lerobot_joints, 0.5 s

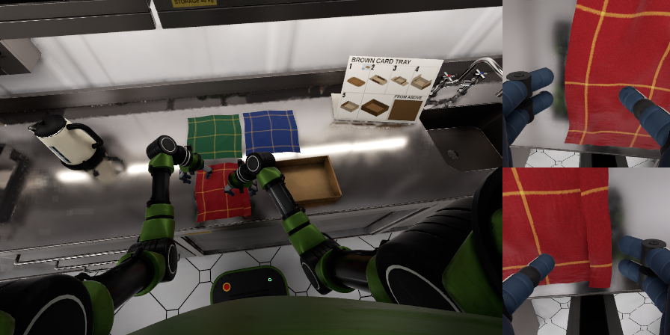R joints -19 2 93 37 -81 108, 457 -23 73, 0 0 -100, -2 -100 0, 57, tips 0 -38 146, 12 36 146, -12 37 147. L joints 0 13 81 40 -93 93, 543 147 86, -1 0 -100, 0 -100 0, 59, tips 0 39 146, 12 -37 147, -12 -37 147. Torso joints 840. Base. Camera 99 -9 928, 48 -7 -88, -15 -99 0
{"right_j1.pos": -19.0, "right_j2.pos": 1.8, "right_j3.pos": 92.7, "right_j4.pos": 37.4, "right_j5.pos": -80.7, "right_j6.pos": 108.2, "right_grip.pos": 45, "right_thumb_x.pos": 0.0, "right_thumb_y.pos": -37.6, "right_thumb_z.pos": 145.7, "right_index_x.pos": 11.5, "right_index_y.pos": 36.4, "right_index_z.pos": 146.5, "right_middle_x.pos": -11.5, "right_middle_y.pos": 36.6, "right_middle_z.pos": 146.7, "left_j1.pos": -0.4, "left_j2.pos": 12.5, "left_j3.pos": 81.5, "left_j4.pos": 39.9, "left_j5.pos": -93.0, "left_j6.pos": 93.1, "left_grip.pos": 47, "left_thumb_x.pos": 0.0, "left_thumb_y.pos": 38.8, "left_thumb_z.pos": 145.9, "left_index_x.pos": 11.5, "left_index_y.pos": -36.8, "left_index_z.pos": 147.1, "left_middle_x.pos": -11.5, "left_middle_y.pos": -37.4, "left_middle_z.pos": 146.9, "t1.pos": 840.2, "forward.pos": 0.0, "left.pos": 0.0, "turn_left.pos": 0.0}

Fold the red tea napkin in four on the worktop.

{"right_j1.pos": -24.1, "right_j2.pos": 0.9, "right_j3.pos": 93.1, "right_j4.pos": 36.3, "right_j5.pos": -77.1, "right_j6.pos": 112.2, "right_grip.pos": 46, "right_thumb_x.pos": 0.0, "right_thumb_y.pos": -38.2, "right_thumb_z.pos": 145.8, "right_index_x.pos": 11.5, "right_index_y.pos": 36.9, "right_index_z.pos": 146.5, "right_middle_x.pos": -11.5, "right_middle_y.pos": 36.7, "right_middle_z.pos": 146.1, "left_j1.pos": -8.4, "left_j2.pos": 21.7, "left_j3.pos": 66.5, "left_j4.pos": 39.3, "left_j5.pos": -83.7, "left_j6.pos": 94.6, "left_grip.pos": 46, "left_thumb_x.pos": 0.0, "left_thumb_y.pos": 38.0, "left_thumb_z.pos": 145.9, "left_index_x.pos": 11.5, "left_index_y.pos": -36.7, "left_index_z.pos": 147.2, "left_middle_x.pos": -11.5, "left_middle_y.pos": -37.4, "left_middle_z.pos": 146.8, "t1.pos": 840.2, "forward.pos": 0.1, "left.pos": 0.1, "turn_left.pos": 0.0}
